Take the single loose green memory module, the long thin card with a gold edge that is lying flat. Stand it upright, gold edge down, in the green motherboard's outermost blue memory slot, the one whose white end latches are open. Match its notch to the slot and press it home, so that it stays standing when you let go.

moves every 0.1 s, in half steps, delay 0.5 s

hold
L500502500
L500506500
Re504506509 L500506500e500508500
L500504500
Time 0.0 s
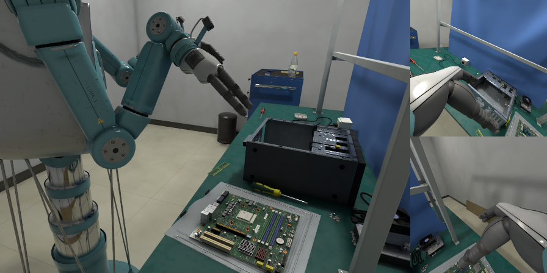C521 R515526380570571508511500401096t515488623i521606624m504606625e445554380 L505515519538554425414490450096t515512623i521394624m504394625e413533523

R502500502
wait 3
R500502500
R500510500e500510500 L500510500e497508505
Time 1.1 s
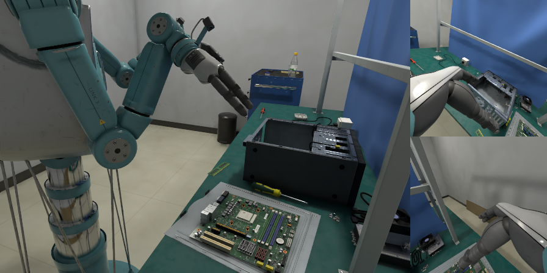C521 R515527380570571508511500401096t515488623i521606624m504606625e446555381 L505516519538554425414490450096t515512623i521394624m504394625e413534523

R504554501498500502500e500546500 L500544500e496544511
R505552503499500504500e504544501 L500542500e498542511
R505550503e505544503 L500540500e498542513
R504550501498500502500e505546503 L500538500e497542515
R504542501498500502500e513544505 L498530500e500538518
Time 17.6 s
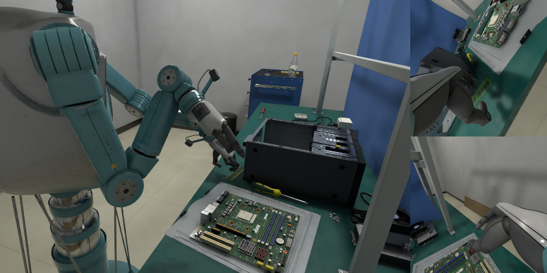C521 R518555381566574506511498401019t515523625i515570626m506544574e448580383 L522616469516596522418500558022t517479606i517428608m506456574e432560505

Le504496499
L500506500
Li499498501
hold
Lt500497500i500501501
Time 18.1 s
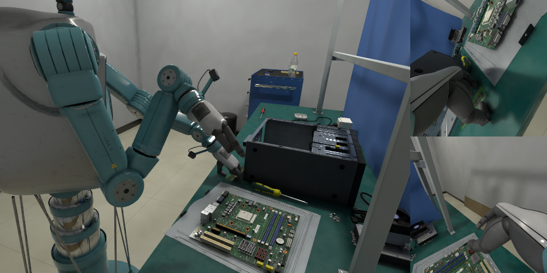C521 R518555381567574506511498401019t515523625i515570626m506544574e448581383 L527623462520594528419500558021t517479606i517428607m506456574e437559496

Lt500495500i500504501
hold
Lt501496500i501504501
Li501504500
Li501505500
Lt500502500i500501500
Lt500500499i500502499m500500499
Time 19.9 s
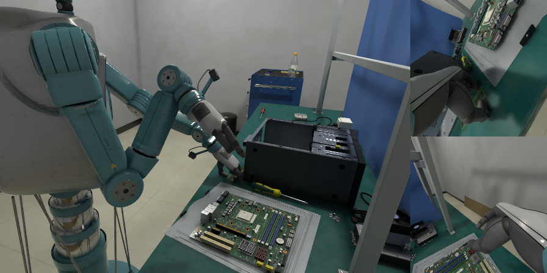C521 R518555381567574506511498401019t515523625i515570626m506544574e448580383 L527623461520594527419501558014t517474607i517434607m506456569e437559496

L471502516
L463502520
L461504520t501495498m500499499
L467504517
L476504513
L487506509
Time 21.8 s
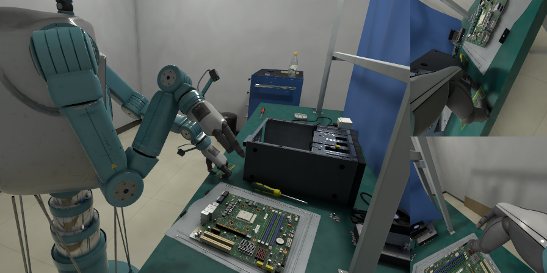C521 R518555381566574506511498401019t515523625i515570626m506544574e448580383 L517623467520594527419500558015t517474607i517433607m506455563e428563506

L527480542477500517500m500500506
L526486540473500520500m500500506
L524490536473500518500
L520494527476500515500m500500503
L514494520484500511500
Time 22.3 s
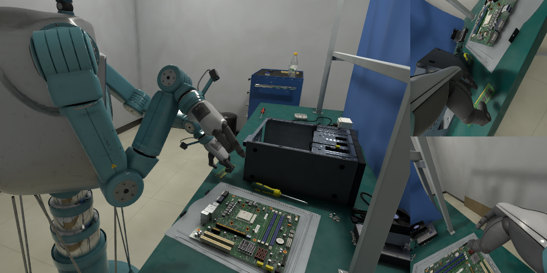C521 R518555381567574506511498401019t515523625i515570626m506544574e448580383 L519618471517596524419500558022t516479607i517428607m506456566e430561508

L506496509491500506500m500500501
L503498504
hold
hold
L500524498500496500500
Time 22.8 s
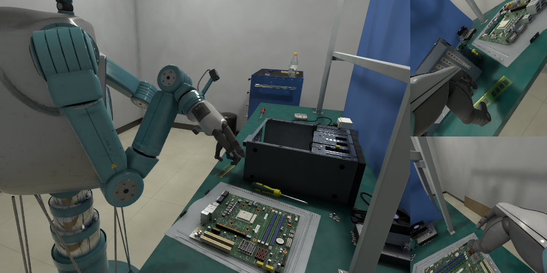C521 R518555381567574506511498401019t515523625i515570626m506544574e448580383 L524615479501600503419500558022t516479607i517427607m506456573e437553510

L500544498500494500500
L500542498
L504526499500498500500
L502516500500498500500
L500510500
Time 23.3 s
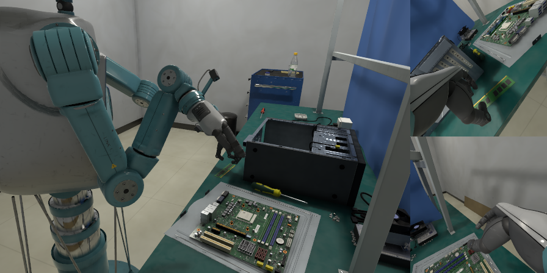C521 R518555381566574506511498401019t515523625i515570626m506544574e448580383 L525615480500600500419500558022t516479607i517427607m506456574e438552509

L500506500
hold
Li500500501
Lt501499500
Lt501497500i500502501
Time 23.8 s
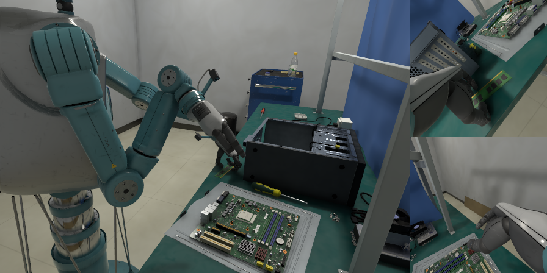C521 R518555381566574506511498401019t515523625i515570626m506544574e448580383 L525623479500600500417500555022t516479607i517427607m506456574e439553504

Lt501495500i500504501
L498504500i501505501
Lt500497500i500505500
Lt500498500i500505500
Lt500502500i501505500
Li500501500
Lt500499499i500502499m500500499
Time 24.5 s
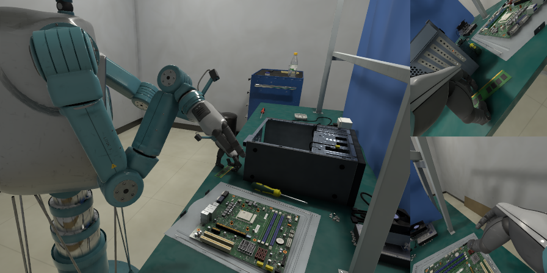C521 R518555381566574506511498401019t515523625i515570626m506544574e448580383 L525623479500600500417500555019t517477606i517429607m506456574e440553504

Lt500495498i500503498m500500497
Li501504498
Lt500495498i501506498m500500497
L500504500m500500497
Lm500500497
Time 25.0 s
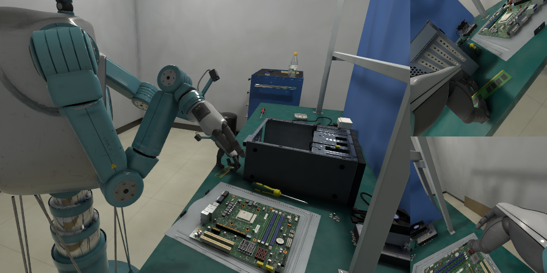C521 R518555381566574506511498401019t515523625i515570626m506544574e448580383 L525623479500600500417500555015t517476606i518435607m506456574e440553504

Lm500500497
hold
Lm500500497
hold
hold
L500498500m500500497
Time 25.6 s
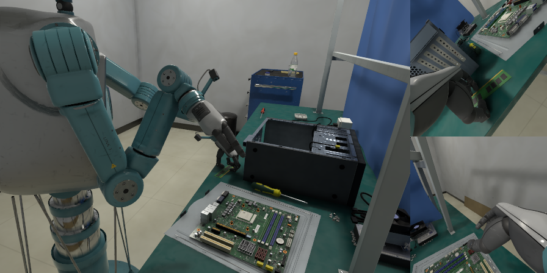C521 R518555381567574506511498401019t515523625i515570626m506544574e448580383 L525623479500600500417500555014t517474606i518434607m506456569e440553504

L500492500
R500500502495500503500e500498510 L500484500
R501500506489498508500e503498514 L498480500m500499499
R504502509482494512500 L496476503
R508506511478492515500e510496508 L495472503
R515510511475490517500e513496505 L491468504496494503500
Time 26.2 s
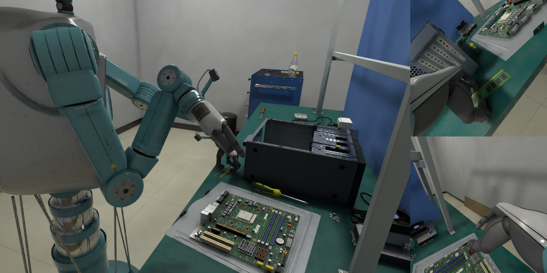C521 R518555381567574506511498401019t515523625i515570626m506544574e448580383 L525623479500600500417500555014t517474606i518434607m506456565e439553504

R520514516471486520500e516496501 L487466505493490504500
R526518515469484520500 L485464507491488504500
R527524515471482518500e507500496 L485464505491488504500
R531528514471480518500e503500493 L484464503491488504500
R536532515473478518500 L484464501491488504500
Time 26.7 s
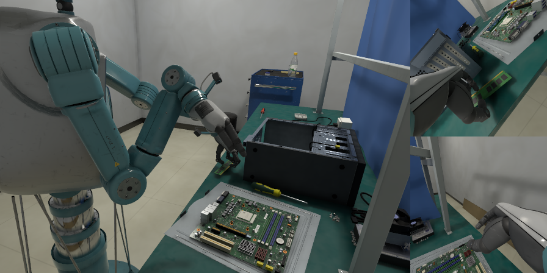C521 R518556382560580499515488402019t515523625i515570626m506544574e449580385 L524618480500600500417500555014t517474606i517433608m506455563e438553508

R538534515473476516500 L484462499491488504500
R540538514475476515500 L483464497491488504500
R540540514474474513500 L485462497491488504500
R540540516476472511500 L487462495491488504500
R538540517478470511500 L488464490491488504500
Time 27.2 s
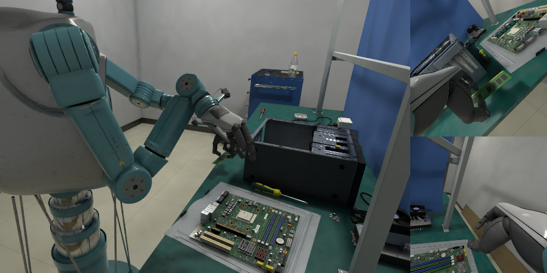C521 R525562386546587484533467411019t515523625i515570626m506544574e452579384 L521608481497600493411501546014t517474606i517433608m506455563e433554516

R536538519479468508500 L489466488491488504500
R533536520481466506500 L493464483490488502500
R527532521482464504500e494504469 L494464479490488502500
R519526523484464501500e487504468 L497466476492488502500
R511520524485464497500 L501468473492488502500
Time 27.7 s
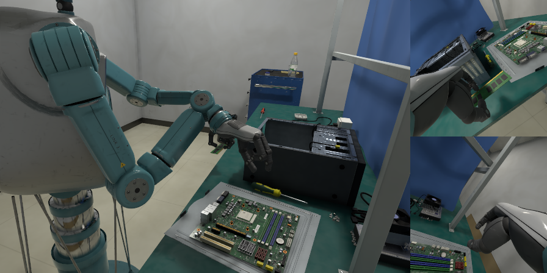C521 R535572389539588472556454431019t515523625i515570626m506544574e455579378 L516598480495599484407501536014t517474606i517433608m506455563e429554521

R501514526487464495500 L504468469490488502500
R493506526488464490500 L505472466492488502500
R485498527489464488500 L508474468492488502500
R479490529491464484500 L509474465492490500500
R473484528492466481500 L511478465492490500500
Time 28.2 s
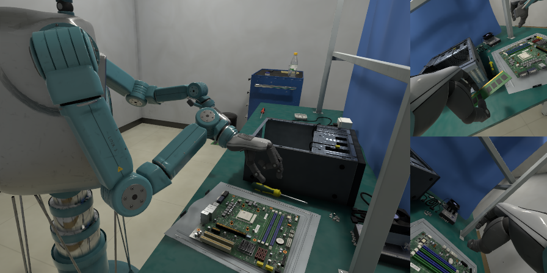C521 R543580394543585469575447461019t515523625i515570626m506544574e454579371 L514589475495597475403502525014t517474606i517433608m506455563e428554522

R467480527494468479500 L513480463494490499500
R462478526493470477500 L513480463494490499500
R460474526493470475500 L515480462494492499500
R460470524493472473500 L515482464494492499500
R460470524494474471500 L515484464494492499500
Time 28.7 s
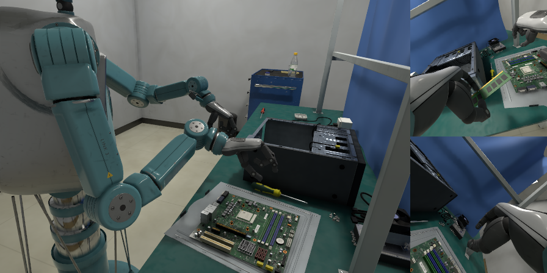C521 R541581402560577477578437493019t515523625i515570626m506544574e450579358 L516581466497595468401502515014t517474606i517433608m506455563e431554518

R460470524494476469500 L517484462494492499500
R462470522493478467500 L517484464494492499500
R467472519495480466500 L517484464493492497500
R469474518495482466500 L517484464495492497500e518492478
R473476516493482465500 L517482462495492497500
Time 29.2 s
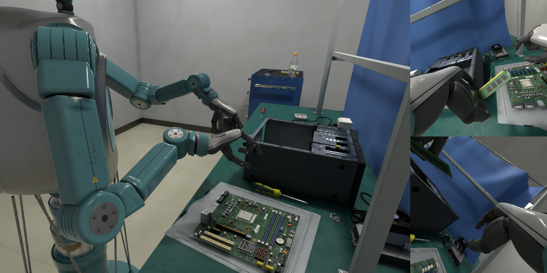C521 R532574410579560491561423518019t515523625i515570626m506544574e445576345 L520576456500592462400503506014t517474606i517433608m506455563e435554511

R476478515493484463500 L517482464494490499500
R482480512494486462500 L517482462493490497500e518488478
R488484511494488462500 L515480464493492497500e520480488
R494488509493488463500 L516480466493492497500e519476494
R498490509493490463500 L513480465491492498500e519476494
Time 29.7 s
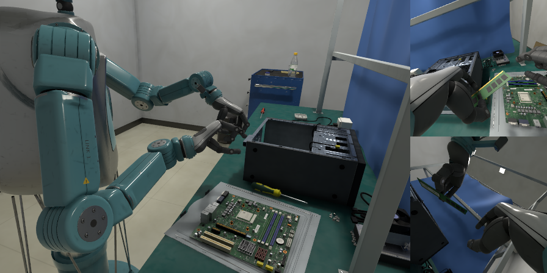C521 R523565416594534505531410531019t515523625i515570626m506544574e443573337 L524572446504590457400504499014t517474606i517433608m506455563e439553504

R501494506494492469500 L508480470493492497500e515480493
R505496503497494474500 L506482478495492497500e511484496
R504498501498496482500 L503486485496494499500t499497499i501508497e508488498
R504500501498498488500 L502490491496498499500e507490503
R502500502499500494500
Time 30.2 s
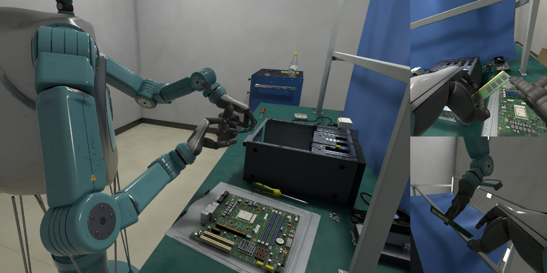C521 R519559420599502516495408540019t515523625i515570626m506544574e449570333 L529567436509587452401506490014t517474606i517433608m506455563e444549500

L500498500
hold
hold
R518506500514498497500t500506500i499494500
R533510502524494495500
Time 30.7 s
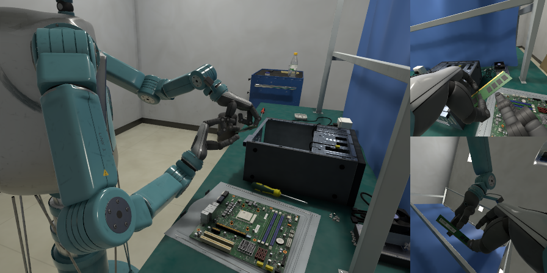C521 R520557421596482522474413542019t515523625i515570626m506544574e455568333 L530563430514585449401507485015t517474607i517434608m506455563e447545499

R536506505520496496500t500506500i500494500
R525498505508498498500t500505500i501493500
R515496503t500505500i501494500
R509496502i501494500
Rt500505500i500493500
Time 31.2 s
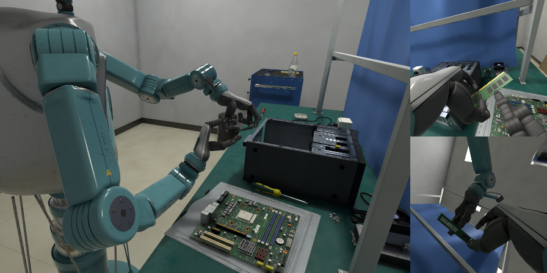C521 R522558421595478521472411537015t515525625i515568626m506544574e456569335 L530562430514585449401507485015t517475607i517434608m506455563e447545499

Rt500505500i500494500
Rt500505500i501493500
Rt500505500i501495499
Rt500505500
Rt501506498i501494498
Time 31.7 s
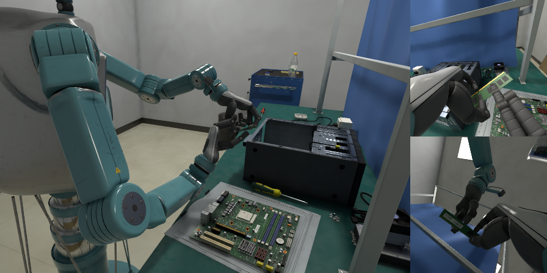C521 R527558422595476521470410531003t515533625i516559626m506544574e460570340 L530562430514585449401507485015t517475607i517434608m506455563e447545499

Rt502517493i503485494m500500498
Rt503526488i504476489m500500497
Rt503529487i503474487m500500497
Rt502528487i501475487m500500497
Rt503528487m500500497 Li501505498
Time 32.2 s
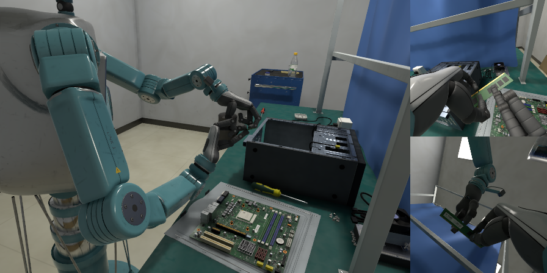C521 R527558422595476521470410531000t515537625i517551626m506544574e459570340 L530562431514585449401507485015t517475607i517434608m506455563e447545499

Rt504528487m500500497 L500498500t500499499i500502499
Lt500501500i500499500
Rm500500497 Lt500502500
Lt500503500i500498500
Lt499505500i499494500m500501504
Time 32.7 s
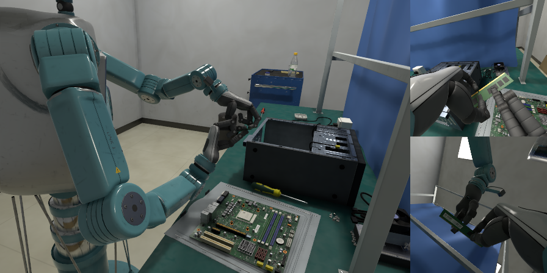C521 R527558422595476521470410531000t515538624i518550625m506544571e459570340 L530563430514585448401507485015t517475608i517434608m506455563e447545499

Rt508527487i505475487m500500497 Lt500503499i499494500m500502507
Lm500501509
hold
Rt509526488m500501498 Lm500499505
L500498500
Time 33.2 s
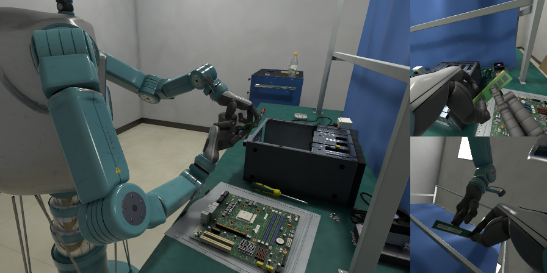C521 R527558422595476521470410531000t512539624i517550625m506544566e459570340 L530562430514585449401507485018t516477608i517433608m506455563e447545499

L497488507e503486514
L495478513502500500500e506474527
R502504498501502504500 L492472520507500495500e502474532
R503508495504506509500 L490468520512502487500
R506512489507508515500 L486464523517506482500
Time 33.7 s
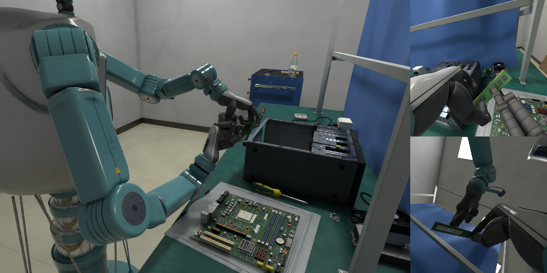C521 R527558422595476521470410531000t512539624i517550625m506544563e459570340 L530562430514585449401507485022t516479607i517427608m506456573e447545499

R509516484508510521500 L483464526521508482500
R512518479511514526500t510527488i505476488 L483466526520508480500
R514522477513516532500e473512506 L483468526520506478500
R515522473513518532500e472512504 L481472526522506479500
R514522471513518532500e473512506 L481472526522506479500
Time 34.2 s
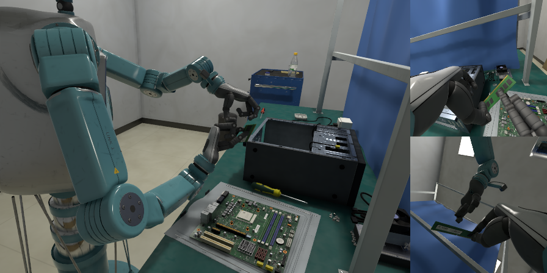C521 R528559421596480519475408530000t513539624i517550625m506545562e458571341 L529556435519586453402514486022t517479607i517427608m506456574e448540505

R516522470513518534500 L480472524520506480500
R518520470513518534500 L481474526520508480500
R518520470515518532500 L481474526522508479500
R520522467515518532500 L481474526522506479500e483498526
R520522467513518532500t511527487 L482476522518506480500
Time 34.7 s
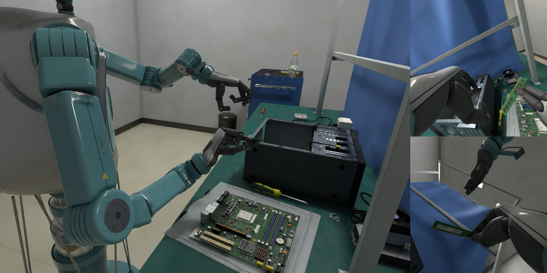C521 R531565414600504505503402521000t513539624i517550625m506545562e452573342 L524547442533589469406534497022t517479607i517427608m506456574e446537513

R520522467513516532500 L486480519515506483500
R520522467513516532500 L491484514512504487500
R520522467513518534500 L494488509509502492500
R520524467513518534500 L497494505
R520524469515518532500
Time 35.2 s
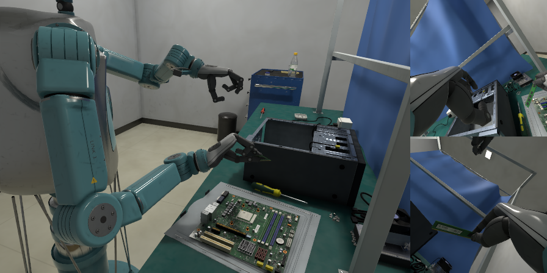C521 R536571406595531493531405507000t513539624i517550625m506545562e445576344 L520541449548586482414550509022t517479607i517427608m506456574e442535521

R520526469513518532500e516504517
R520528469513518532500
R521528471513516532500
R519530472513516534500
R517532474513518534500
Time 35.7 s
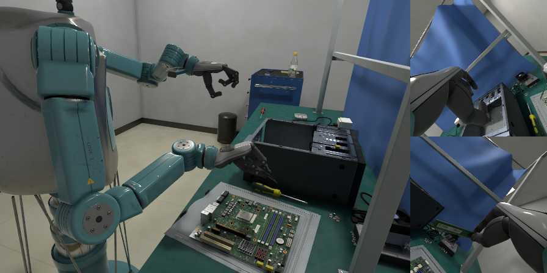C521 R541579396577561484560421488000t513539624i517550625m506545562e443578349 L518537453556582488420557517022t517479607i517427608m506456574e439534525

R518534476513518532500t512527487i505477488
R516536478515518532500
R514538481515518532500
R513540483513516534500
R512542487513516532500
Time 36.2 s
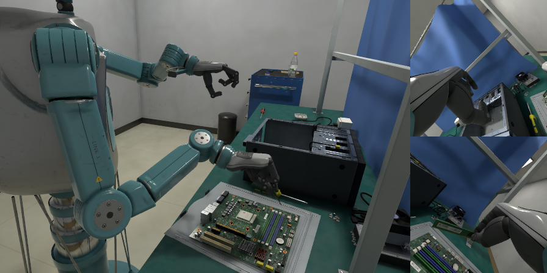C521 R545588389553583483577444469000t513539624i517550625m506545562e448579354 L518537453556582488420557517022t517479607i517427608m506456574e440534525

R510540490511514526500
R507536493508510519500
R503532495504506511500t506527487
R502528498
R500516500
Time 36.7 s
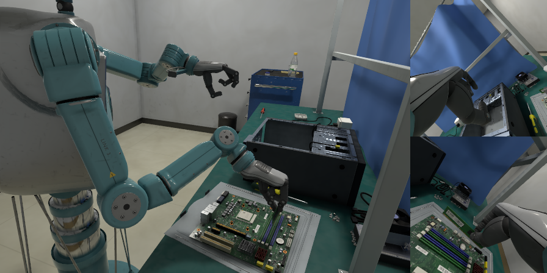C521 R548599384524596488583474451000t517539624i517551625m506545562e455578361 L518537453556582488420557517022t517479607i517427608m506456574e440534525

hold
R500500500
hold
R500500500500498500500
R500500500502492498500e488504500
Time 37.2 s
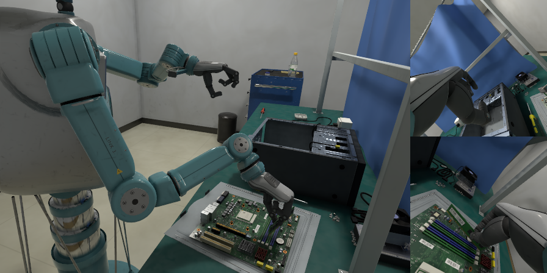C521 R548608382511599492582487444000t518539624i517551625m506545562e459578365 L518537453556582488420557517022t517479607i517427608m506456574e440534525

R500500498504486497500t505527488i505475488e478508500
R497502496505480495500
R498502498505476495500
R498502498505476495500e478502472
R500500498507476496500e467510509
R500500500507478496500e460516555
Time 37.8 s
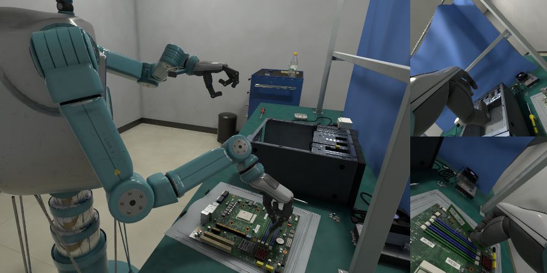C521 R548608383512599493583486446000t518539624i517551625m506545562e458578365 L518537453556582488420557517022t517479607i517427608m506456574e440534525

R500502498504484497500e461514579
R498504498
R498502498500498498500t504526488i505474487e490502522
hold
hold
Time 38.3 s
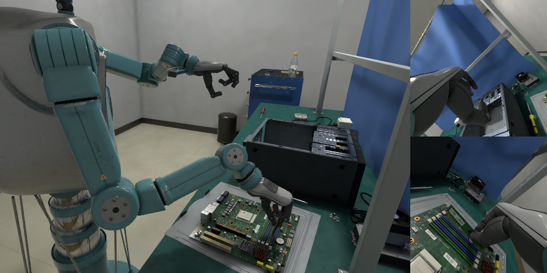C521 R548608382517599502592485465000t518540624i517552626m506545562e451580362 L518537453556582488420557517022t517479607i517427608m506456574e440534525

R500506500502504502500
R500512500505506503500e503500493
R500512502504506501500e500500492
R500510500
R500506500
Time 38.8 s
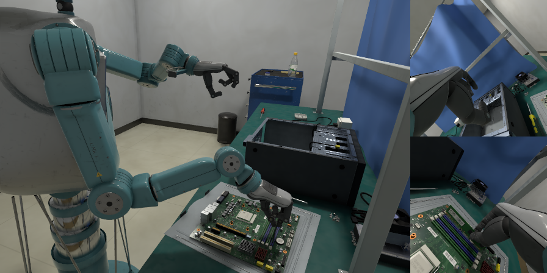C521 R548609382518598504594484470000t517540624i517551626m506545562e446582373 L518537453556582488420557517022t517479607i517427608m506456574e440535525

hold
R502502498
R504502497
R504500497e501500506
R502500498e502500508
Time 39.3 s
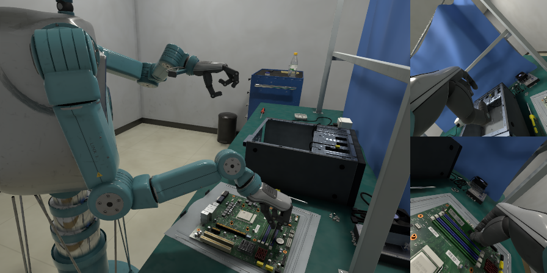C521 R548611382517598506593485466000t517540624i517551626m506545562e446581373 L518537453556582488420557517022t517479607i517427608m506456574e440534525

R500502500496500503500e502500502
R498502500491500504500e507498493
R498502502491500504500
R500502502493500505500e512498489
R501502504495500505500e513498485
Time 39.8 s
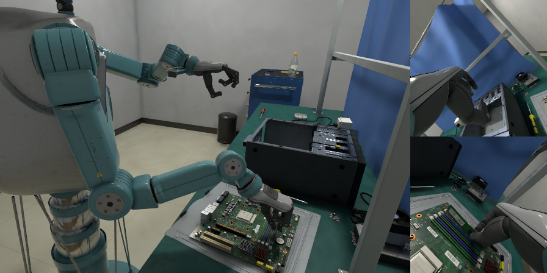C521 R548611382517598506593486466000t517539624i517551626m506545562e447581373 L518537453556582488420557517022t517479607i517427608m506456574e440535525

R503502504495500503500t503526488i505473487e511496484
Re509496484
R500502502
R500502502e507498484
Re507498482
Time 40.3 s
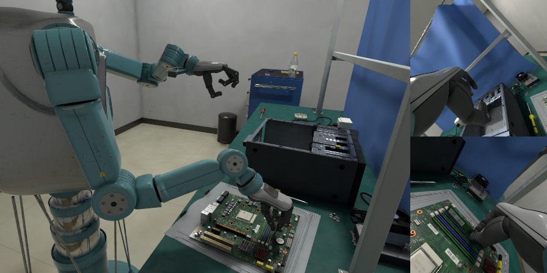C521 R548612382514599500593487467000t517539624i517551626m506545562e448581372 L518537453556582488420557517022t517479607i517427608m506456574e440535525

R500502500
R500502500
R500502500
hold
hold
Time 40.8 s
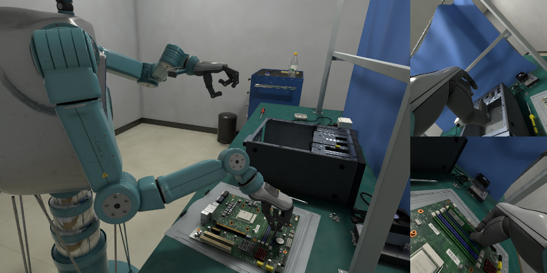C521 R548612382513599498594487467000t517539624i517551625m506545562e451580368 L518537453556582488420557517022t517479607i517427608m506456574e440534525

hold
R500506500
R500512500
R500516500
R500520500
R500524500
R500528500t502526488
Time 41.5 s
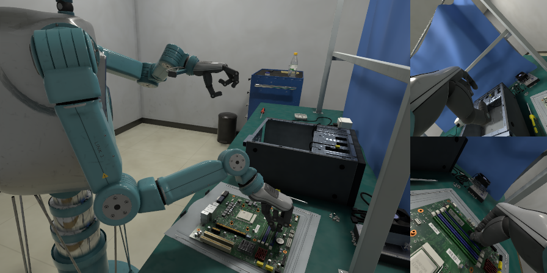C521 R548613382513599498594487467000t517539624i517551626m506545562e451580367 L518537453556582488420557517022t517479607i517427608m506456574e440534525

R500530500i506473486
R498528500
R498520500
R500512500
R500506500
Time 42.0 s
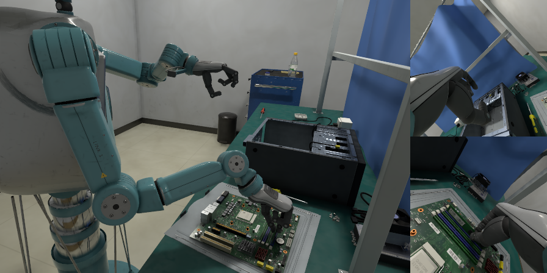C521 R548614382514599498593486467000t517539624i517551625m506545562e451580366 L518537453556582488420557517022t517479607i517427608m506456574e439534525

R500502500
R500500500
hold
hold
Rt501513495i503486494
